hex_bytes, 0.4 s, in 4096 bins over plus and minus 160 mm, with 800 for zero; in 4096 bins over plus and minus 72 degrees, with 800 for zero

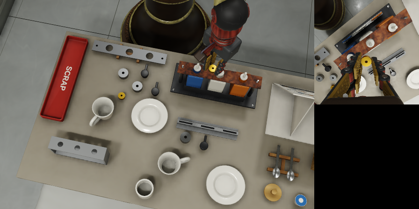R 174 1012 494, 1 100 -1, 70 -1 -72, 22. Camera 1221, 0 94 34, 100 0 0

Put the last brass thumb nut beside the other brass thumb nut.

4324228077FE7FEB84DFF
